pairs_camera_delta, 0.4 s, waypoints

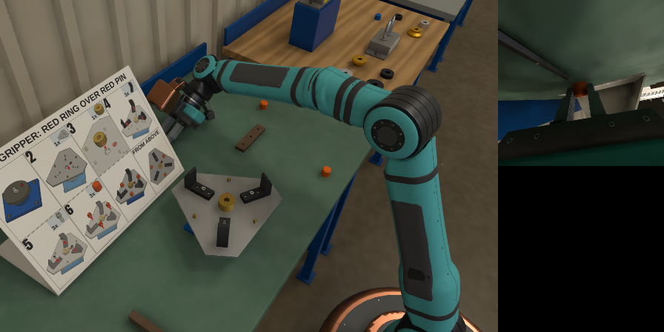R -237 -75 1178, -61 79 1, 71 55 -45, 23. Base. Camera 832, 8 -69 -72

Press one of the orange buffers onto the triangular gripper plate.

position x=+3 y=-22 z=-23 rotation rx=-0.2 ry=-0.1 rz=+0.3 grip=-23 | base forward=+0 left=-1 turn_left=+0.0
